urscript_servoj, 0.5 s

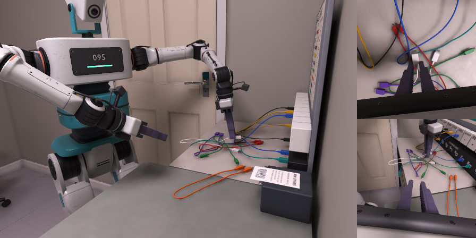R joints 107 29 -134 106 24 20 -121, 425 56 928, 0 87 -50, 100 0 0, 19. L joints 105 64 -123 102 82 -67 72, 479 398 850, 15 11 -98, 56 -83 -1, 16. Torso joints 351. Base. Camera 1013 -391 1193, -71 64 -27, 68 73 -4
servoj([1.8604, 0.5133, -2.3473, 1.8449, 0.4231, 0.3437, -2.1037]) # right
rq_move(217) # right
servoj([1.8387, 1.1250, -2.1414, 1.7718, 1.4290, -1.1754, 1.2636]) # left
rq_move(223) # left
set_torso([0.351])
set_base([0.000, 0.000, 0.0000])

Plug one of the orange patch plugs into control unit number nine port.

servoj([1.8455, 1.1366, -2.1347, 1.8322, 1.3514, -1.2284, 1.5373]) # left
rq_move(255) # left
set_base([0.000, 0.000, 0.0003])
